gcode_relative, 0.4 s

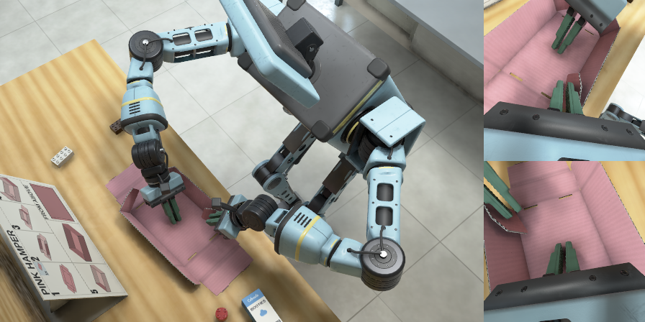R 576 -8 819, 10 59 -80, 99 -1 11, 7. L 503 74 847, 31 -59 -75, -88 -47 0, 7. Base. Camera 828 610 2146, -33 -41 -85, -78 62 0

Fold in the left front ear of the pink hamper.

T1 G91 G1 X0.0 Y0.0 Z0.0 A0.0 B0.0 C0.0 S8.6
T2 G91 G1 X3.7 Y21.5 Z7.7 A0.0 B-0.1 C1.0 S8.7
